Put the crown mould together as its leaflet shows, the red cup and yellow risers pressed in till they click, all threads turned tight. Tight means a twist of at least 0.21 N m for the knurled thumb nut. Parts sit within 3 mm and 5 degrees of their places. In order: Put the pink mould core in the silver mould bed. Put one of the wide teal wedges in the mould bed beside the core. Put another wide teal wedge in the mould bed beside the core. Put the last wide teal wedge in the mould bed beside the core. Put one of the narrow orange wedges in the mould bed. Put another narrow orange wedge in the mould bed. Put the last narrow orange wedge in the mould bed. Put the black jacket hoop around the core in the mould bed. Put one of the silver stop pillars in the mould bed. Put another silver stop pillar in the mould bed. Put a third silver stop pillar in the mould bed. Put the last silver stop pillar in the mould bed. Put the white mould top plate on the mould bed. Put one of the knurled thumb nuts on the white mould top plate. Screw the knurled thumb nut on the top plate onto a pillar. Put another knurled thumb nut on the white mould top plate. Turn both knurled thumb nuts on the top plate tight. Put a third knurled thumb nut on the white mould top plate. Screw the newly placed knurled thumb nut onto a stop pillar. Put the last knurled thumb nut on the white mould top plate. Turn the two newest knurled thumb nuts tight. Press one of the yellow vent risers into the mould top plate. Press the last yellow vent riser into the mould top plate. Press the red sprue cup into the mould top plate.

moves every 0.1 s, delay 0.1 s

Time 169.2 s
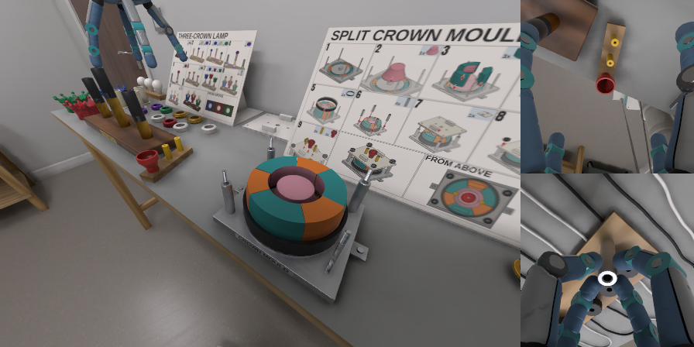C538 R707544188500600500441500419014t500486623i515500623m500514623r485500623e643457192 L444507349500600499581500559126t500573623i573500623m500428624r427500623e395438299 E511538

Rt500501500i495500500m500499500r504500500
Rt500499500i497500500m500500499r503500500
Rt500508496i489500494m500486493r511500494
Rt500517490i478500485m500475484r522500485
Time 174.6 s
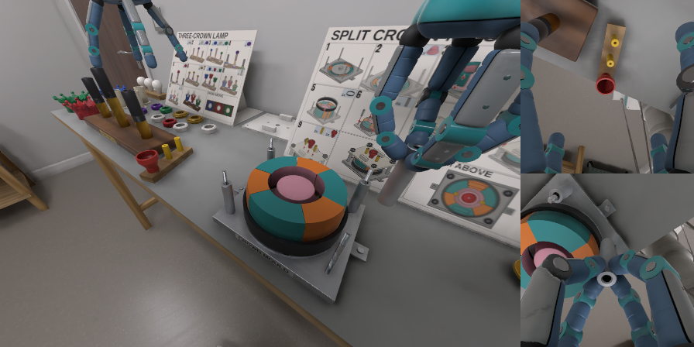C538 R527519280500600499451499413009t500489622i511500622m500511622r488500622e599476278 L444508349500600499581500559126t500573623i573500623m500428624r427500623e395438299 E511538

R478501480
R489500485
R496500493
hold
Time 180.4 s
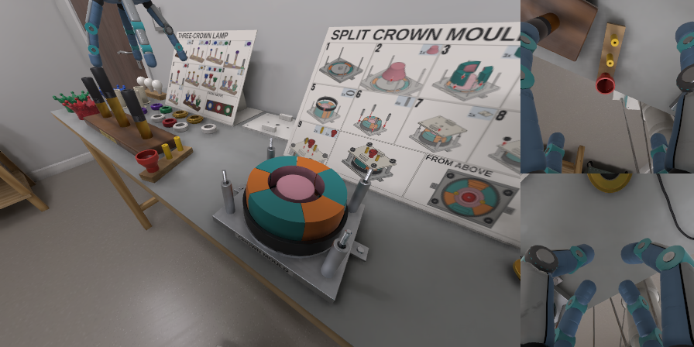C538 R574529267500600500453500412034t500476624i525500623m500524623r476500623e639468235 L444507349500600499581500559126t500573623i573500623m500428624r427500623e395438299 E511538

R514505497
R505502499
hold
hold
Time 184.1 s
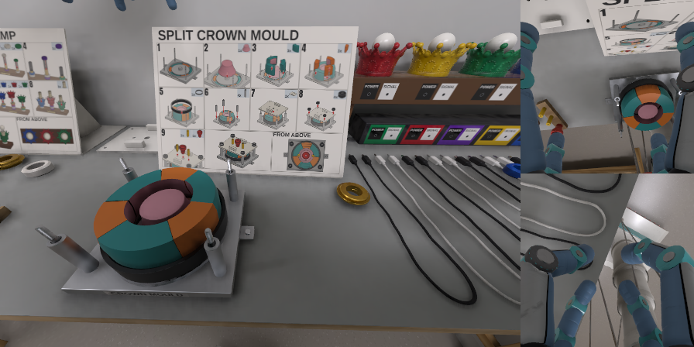C538 R578530266500600500452500412034t500476624i525500623m500524623r476500623e641468230 L445487349500600499581500559126t500573623i573500623m500428624r427500623e396431296 E511538

Re500497501 L497499498
hold
L500498498
hold
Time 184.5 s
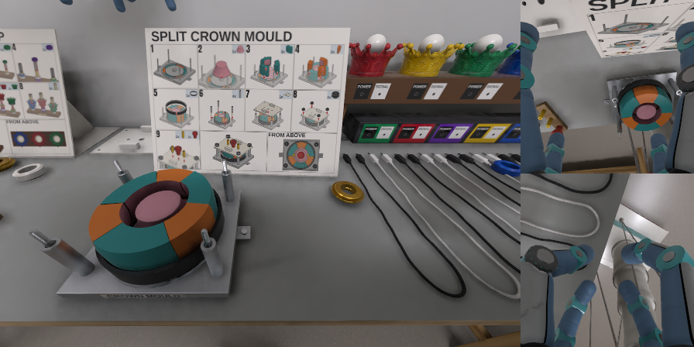C538 R578531266500600500453500412034t500476624i525500623m500524623r476500623e641468230 L444488349500600499581500559126t500573623i573500623m500428624r427500623e396431296 E511538

hold
R499498499
hold
hold
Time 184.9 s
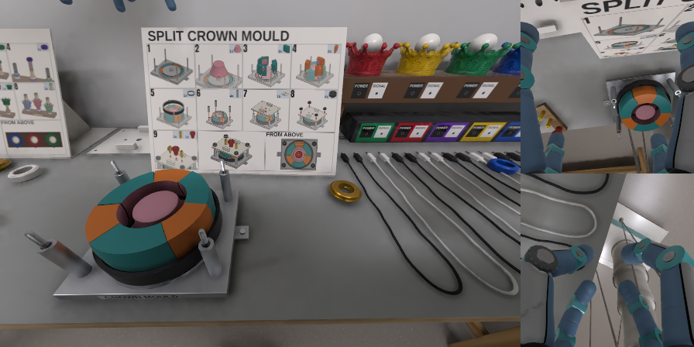C538 R578531266500600500453500412034t500476624i525500623m500524623r476500623e641468231 L444488349500600499581500559126t500573623i573500623m500428624r427500623e396431296 E511538

hold
B500500500 E501500
E515500
E542500
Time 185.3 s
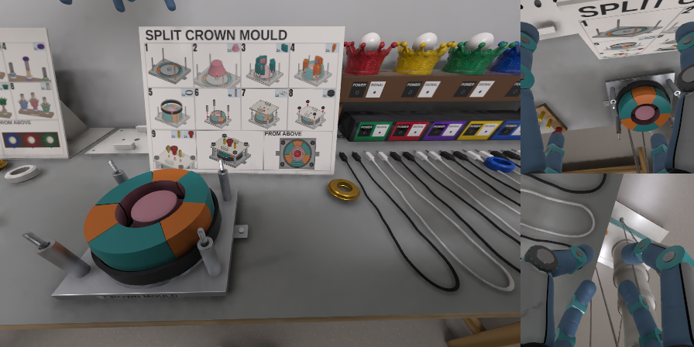C538 R579531265500600500451500413034t500476624i525500623m500524623r476500623e641468229 L446488350500600499582500558126t500573623i573500623m500428624r427500623e397431298 E512538

R499499502500499500500 L496498499500499500500 E574500
L495500501 E596500
L497498498 E599500
R499498496 L500497496 E581500
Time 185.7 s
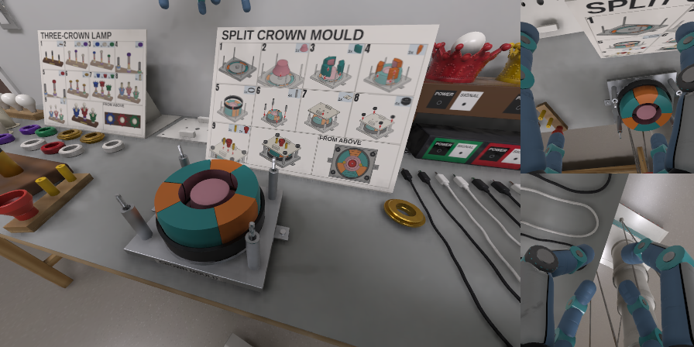C538 R586531236500600500424500435034t500476624i525500623m500524623r476500623e632468179 L491488361500600499596500526126t500573623i573500623m500428624r427500623e426431329 E533538

R500499497 L503498498
R500499499500501500500
L502500500500501500500
hold
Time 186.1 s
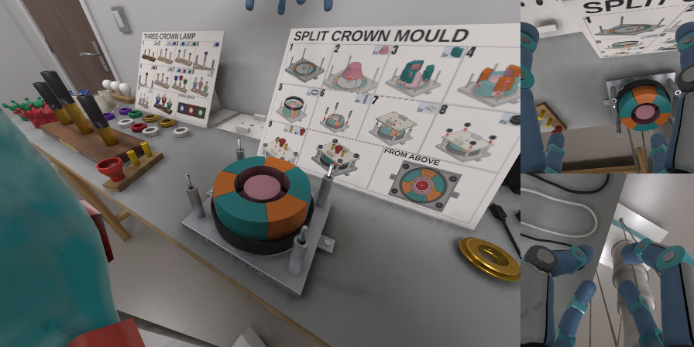C538 R586531221500600500414500449034t500476624i525500623m500524623r476500623e621468158 L514488360500600499600500509126t500573623i573500623m500428624r427500623e445431340 E542538

hold
hold
hold
R509500499500499500500 L490498502
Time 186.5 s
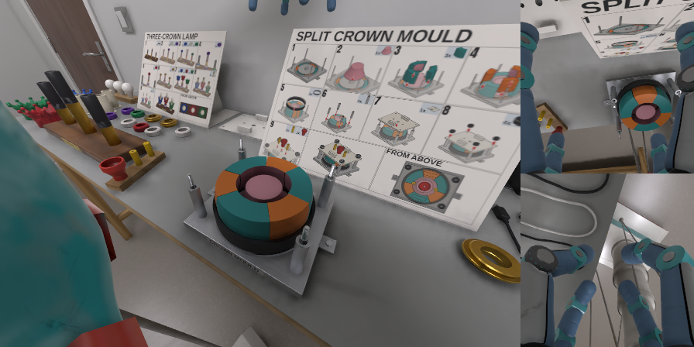C538 R586531221500600500414500449034t500476624i525500623m500524623r476500623e621468158 L514488360500600499600500509126t500573623i573500623m500428624r427500623e445431340 E543538

R519501497500497500500 L480498504500501500500
R529502496500493500500 L469499508500503500500
R538504496500487500500 L461502513500506500500
R545506497500481500500 L458507519500509500500
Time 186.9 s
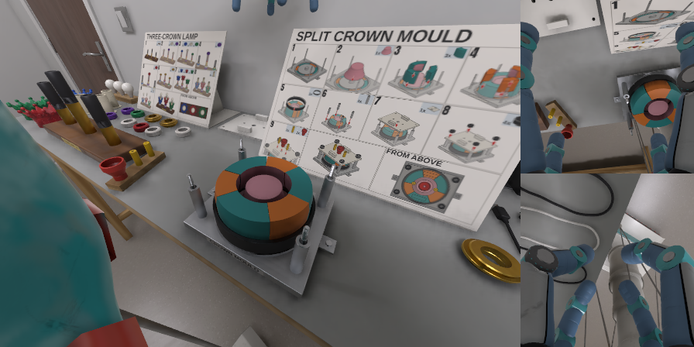C538 R599532220500600500420500440034t500476624i525500623m500524623r476500623e619465151 L502488364500600499600500504126t500573623i573500623m500428624r427500623e434433340 E543538

R547507496500478500500 L461512524500510500500
R548508495500476500500 L471521528500511500500
R548509496500475500500 L482529531500511500500
R547509496500476500500 L495535531500511500500e510514507
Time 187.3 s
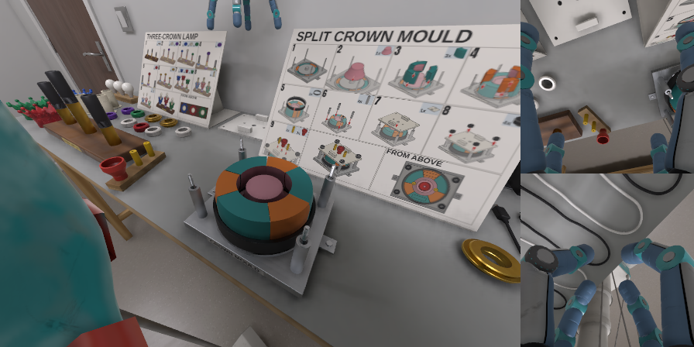C538 R620536218499600500446499416034t500476624i525500623m500524623r476500623e618465148 L489498376500600499599500488126t500573623i573500623m500428624r427500623e427438341 E543538

R547509496500476499500 L504538528500511500500e520515509
R548510496500476499500 L509540524501511500500
R547510496500476500500 L510542522501512500500
R547510495500475500500 L509543519500512499500
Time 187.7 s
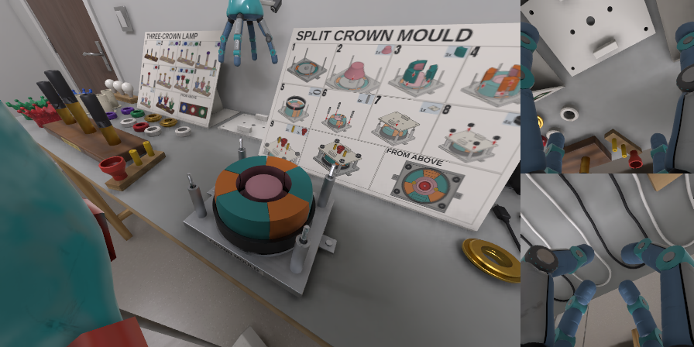C538 R641541217499600500478500402034t500476624i525500623m500524623r476500623e619468150 L492516388500600498596500471126t500573623i573500623m500428624r427500623e436447345 E543538

R546510496500476500500 L507544516500511499500
R544511496500480500500 L504546512501511500500
R539511496500485499500 L501546508501511500500
R527512497500491499500 L500545505500509499500
